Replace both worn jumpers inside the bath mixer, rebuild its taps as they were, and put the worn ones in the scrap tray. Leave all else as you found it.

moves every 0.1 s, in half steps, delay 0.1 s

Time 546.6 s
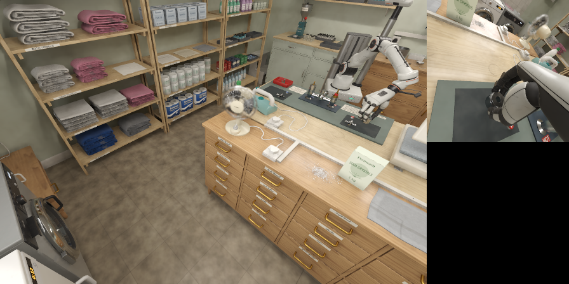C542 R755679517500600499402500481038t521536677i534594678m509596678r486558581l469559573e800596628

R464446592502498499500
R468448591502498499500
R467448589502498499500
R465448590
R466448591503498501500
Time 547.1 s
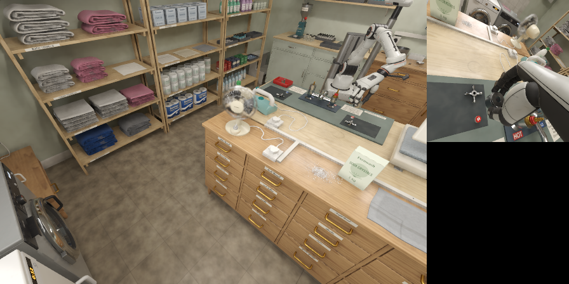C542 R746664541501600499402500478038t521536677i534594678m509596678r485560580l469559573e800581652

R467448593
R466450591502498499500
R464460588502498499500
R466470587503498501500
R472488580503498501500
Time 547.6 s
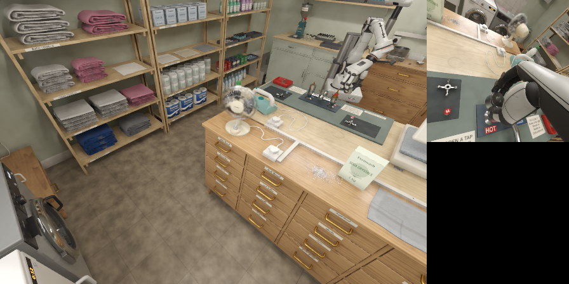C542 R736652566501600499403500476038t521536677i534594678m509596678r485560580l469559573e803574674

R475502571
R480506551
R488504533500498500500
R493502516
R498500505503500501500
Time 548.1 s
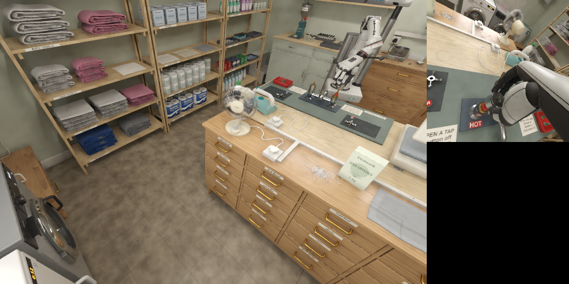C542 R731653581501600499403500474038t521536677i534594678m509596678r485560580l469559573e807573686

hold
hold
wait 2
R503498501
R502498499
hold
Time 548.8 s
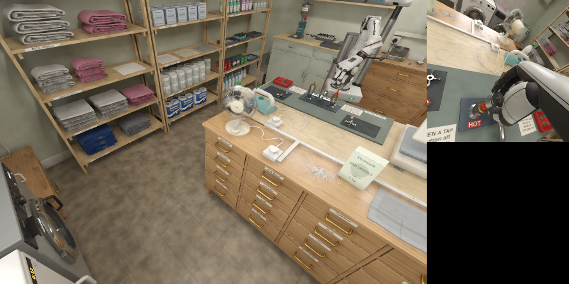C542 R731653581500600500403500474038t521536677i534594678m509596678r485560580l469559573e807573686

hold
hold
R502512504
R502528504
R500540504
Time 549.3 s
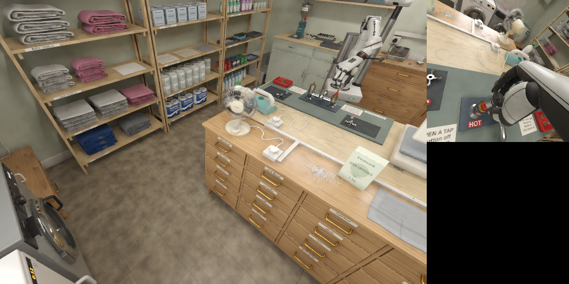C542 R731655581500600500403500475038t521536677i534594678m509596678r485560580l469559573e807573686

R499542503
R500542500
R501542502
R501534502
R501524502
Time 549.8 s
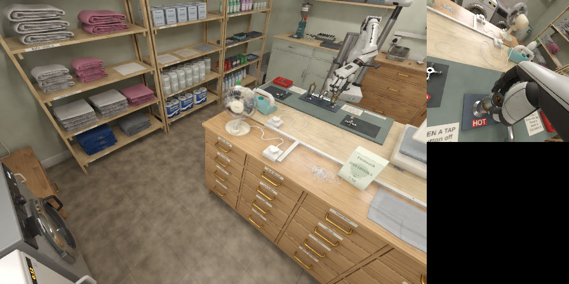C542 R731667581500600500403500474038t521536677i534594678m509596678r485560580l469559573e806573684

R501520502
R501518502
R499510503
R499502503
hold
hold
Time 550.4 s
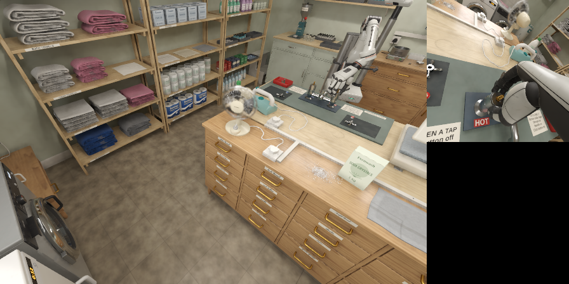C542 R731671581500600500403500474038t522536677i534594678m509596678r485560580l469559573e805573683

R501498502
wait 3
R499500503t500508499i499495499m500497499
Rt500501500i500499500m500499500
Rt500499500i500501500m500501500
Rt500499500i500502500m500502500
Rt500498500i500502500m500503500
R500496500t500498500i500503500m500503500
R500484500t500493500i500509500m500507500r501499502l500498503
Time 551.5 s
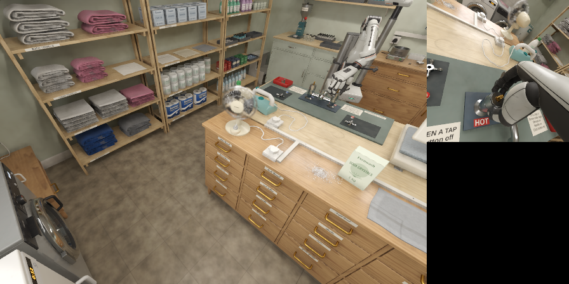C542 R731671581500600500403500475042t522534677i535597678m509598678r485560580l469559573e805573683

R501470502t500489500i499513500m500512500r501499505l500497504
R501450502t500485500i499516500m500516500r501499505l500497508
R501436502t500487500i499513500m500513500r500498509l500499505
R501442502l501500503
R499458503r499499506l501500502
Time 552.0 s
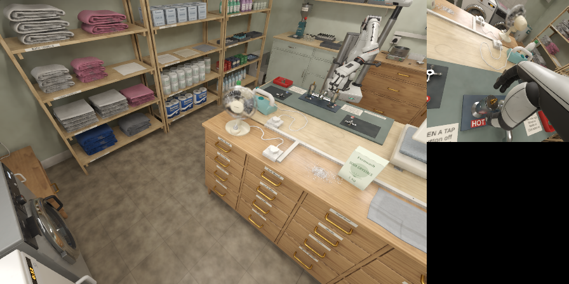C542 R731661581500600500403500474075t522518677i534614679m509615678r487558586l469556580e806573685

R498476501l501500502
Rr500500503l501500502
Rr500500502l501500503
hold
hold
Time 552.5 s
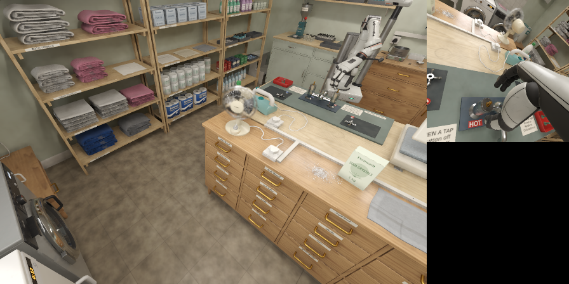C542 R731655581500600500403500475082t522514677i533617679m509618678r486557593l470556583e807573686

Rt500497500i499505500m500493498
Rt500488501i496515501m498474485
Rt499478500i492525500m498454461
Rt500476499i492523498m500454443
Rt500482497i497514497m499472449
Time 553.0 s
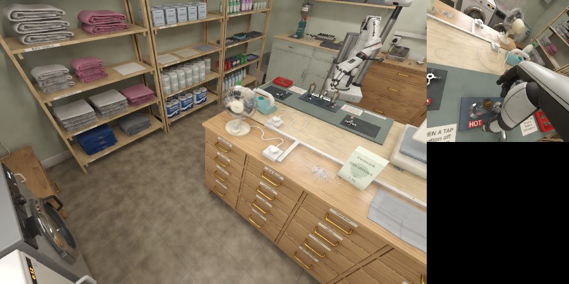C542 R731655581500600500403500474090t521498678i530638680m509580651r486557594l470556584e807573686

Ri497509497m501488467
Rt500496499i495505498
Rm501500494
hold
R500498500t500509502i499496501
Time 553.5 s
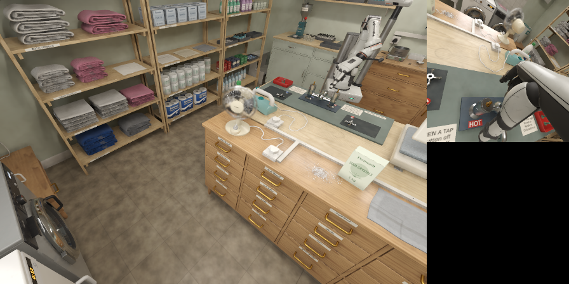C542 R731655581500600500403500474099t521484675i522648677m509562606r486557594l470556584e807573686

R501496493t500515502i500490502
R504494483498502501500t500515501i500490501
R506492472500504500500t500511500i500489500
R505488464500506500500t500509500i500489500
R507488454500506500500t500511500i500488500
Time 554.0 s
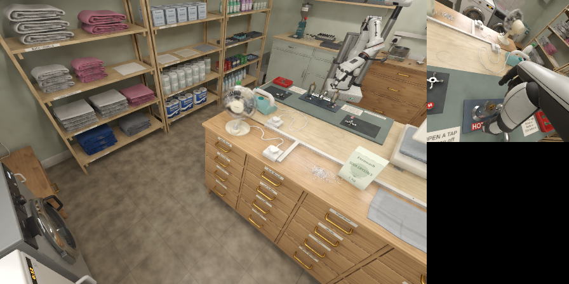C542 R732654576500600500403500477074t521502677i521633678m509562606r486557594l470556584e806573683

R509490449500506500500t500511500i500488500
R509500449t500510500i500489500
R508512451500504500500t500509500i500488498
R508530451497506499500t500508496i500488491
R508544451497506499500t500508492i501488484
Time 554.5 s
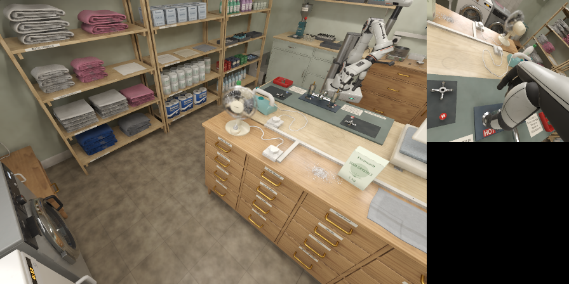C542 R734654562500600500402500482049t521517677i521614677m509562606r486557594l470556584e801575671

R508552451498506501500t500510484i502489481
R509554449498506501500t501508485i502490487
R508554451498504501500t500503491i501497494
R508554451500504500500t501506492i500497499
R508556451500506500500t501505495i500497500
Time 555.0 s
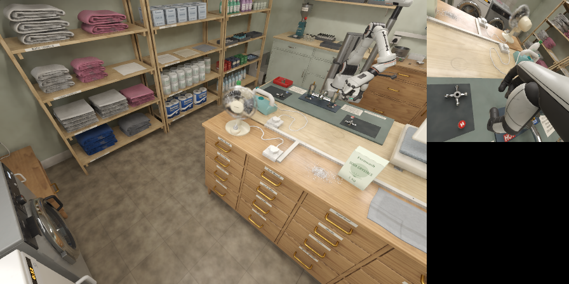C542 R736669548500600500401500487029t522529659i524599656m509562606r486557594l470556584e798580655

R508558451498506501500
R508554451497506499500t501502499
R509552453497506499500
R508550456498504501500
R508544460498504501500t500503499i500498499m500500499r500500499
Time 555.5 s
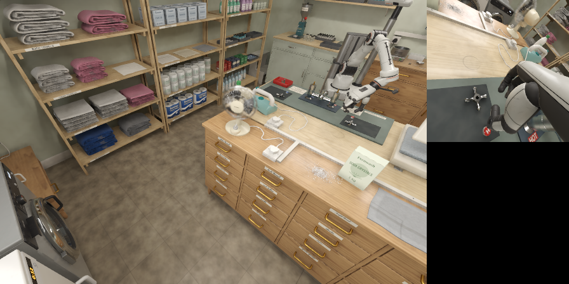C542 R739685534501600501400501493022t524535655i524596656m509562605r486557594l470556584e796589639

R504534468498506501500t500503500i500499500m499500500r499500500
R503528475498506501500t500503499i500497499m500500499r500500499
R502520484t500501500i500501500m500500501r500500501
R503512490
hold
